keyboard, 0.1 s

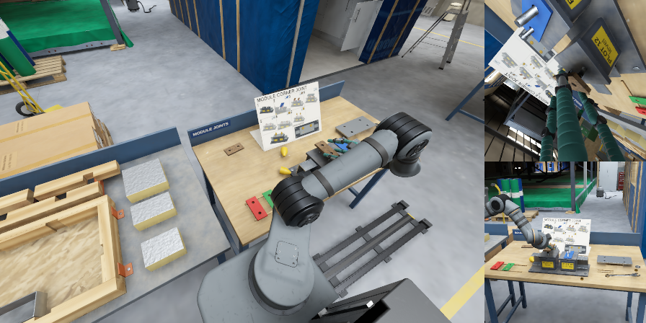R 408 649 639, -40 54 75, 24 84 -48, 60. Base. Camera 1637, 0 76 66, 100 0 0

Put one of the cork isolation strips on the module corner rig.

> f2 x13
